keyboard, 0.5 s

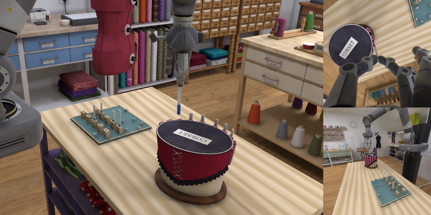R 75 417 1119, 1 100 -1, -7 1 100, 0, tips 0 -9 175, 30 95 176, 0 10 177, -30 95 176. Base. Camera 1520, 2 42 91, 100 -4 0

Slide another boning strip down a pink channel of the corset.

> d3 f5 s4
